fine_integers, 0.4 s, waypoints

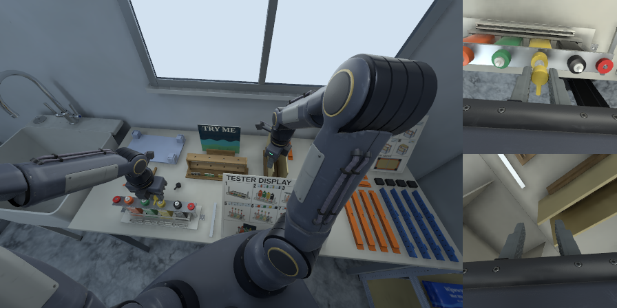R 348 -361 212, 0 0 -100, 50 -87 0, 42. L 406 101 182, 0 0 -100, -51 -86 0, 23. Base. Head -25 52. Camera 41 -32 797, 56 -26 -79, -42 -91 0
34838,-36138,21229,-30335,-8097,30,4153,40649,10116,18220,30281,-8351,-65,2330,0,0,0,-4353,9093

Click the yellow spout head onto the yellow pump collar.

34836,-36132,21231,-30339,-8099,31,4153,40678,10107,16242,30259,-8400,-55,1469,2,-8,2,-4332,9086
